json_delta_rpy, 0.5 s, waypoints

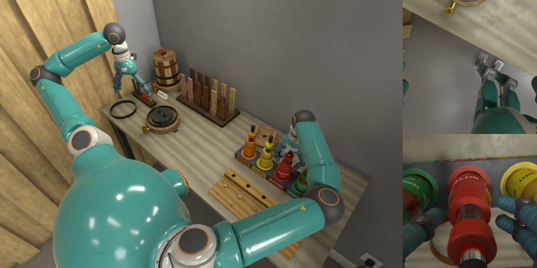R 576 -199 953, 2 2 -100, 0 100 2, 54, tips 0 -36 145, 12 35 147, -12 35 147. L 304 399 1171, 0 0 -100, 42 -91 0, 126, tips 0 75 145, 12 -74 147, -12 -74 147. Base. Camera -46 -370 1726, 47 51 -72, 70 -72 -5

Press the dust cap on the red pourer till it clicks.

{"right": {"position": {"x": -1.4, "y": -2.3, "z": 74.6}, "rotation": {"roll": -0.6, "pitch": 0.8, "yaw": 0.1}, "grip": 0.29, "thumb": {"thumb_x": 0.0, "thumb_y": 9.2, "thumb_z": 0.1}, "index": {"index_x": 0.0, "index_y": -9.0, "index_z": 0.1}, "middle": {"middle_x": 0.0, "middle_y": -9.9, "middle_z": 0.1}}, "left": {"position": {"x": 2.1, "y": -0.5, "z": 1.4}, "rotation": {"roll": 0.0, "pitch": -0.1, "yaw": 0.0}}}
